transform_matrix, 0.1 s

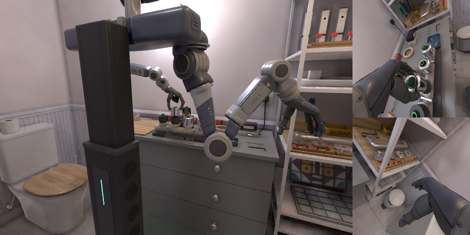R 209 -565 188, 0 1 -100, 50 -87 -1, 96, tips 15 -12 123, 21 106 124, 4 106 125, -13 107 122, -28 104 102. L 426 47 184, 0 0 -100, -67 74 0, 52, tips 15 -12 124, 23 -79 126, 6 -79 125, -10 -43 55, -22 -42 51. Base. Camera -524 -485 388, 85 47 -24, 48 -88 -1
right matrix: 0.866 0.501 -0.001 0.209 0.501 -0.866 0.008 -0.565 0.003 -0.008 -1.000 0.188; gripper: 0.096; thumb: 0.015 -0.012 0.123; index: 0.021 0.106 0.124; middle: 0.004 0.106 0.125; ring: -0.013 0.107 0.122; little: -0.028 0.104 0.102
left matrix: -0.745 -0.667 0.000 0.426 -0.667 0.745 -0.003 0.047 0.002 -0.002 -1.000 0.184; gripper: 0.052; thumb: 0.015 -0.012 0.124; index: 0.023 -0.079 0.126; middle: 0.006 -0.079 0.125; ring: -0.010 -0.043 0.055; little: -0.022 -0.042 0.051
base: 0.000 0.000 0.000

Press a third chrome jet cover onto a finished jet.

right matrix: 0.866 0.501 -0.002 0.209 0.501 -0.866 0.007 -0.565 0.002 -0.007 -1.000 0.188
left matrix: -0.744 -0.668 0.000 0.426 -0.668 0.744 -0.003 0.047 0.001 -0.002 -1.000 0.170; gripper: 0.037; thumb: 0.016 -0.035 0.121; index: 0.023 -0.068 0.124; middle: 0.005 -0.068 0.123; little: -0.021 -0.041 0.051
